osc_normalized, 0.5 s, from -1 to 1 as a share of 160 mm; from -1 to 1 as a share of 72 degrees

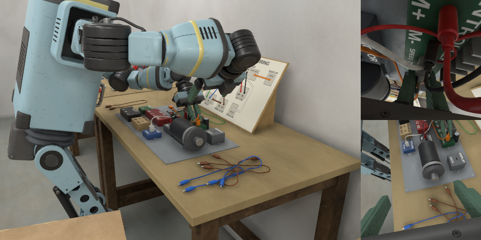R 300 -486 251, 1 71 -71, 100 -1 0, 100. L 442 -180 47, 0 -65 -76, 100 1 0, 16. Base. Camera -190 -1262 518, 43 83 -35, 89 -46 0

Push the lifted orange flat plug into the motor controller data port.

[0.095, 0.261, 0.005, -0.065, 0.069, -0.001, -0.82, -0.003, 0.035, 0.100, 0.009, 0.004, 0.005, 0.44, 0.000, 0.000, 0.000]
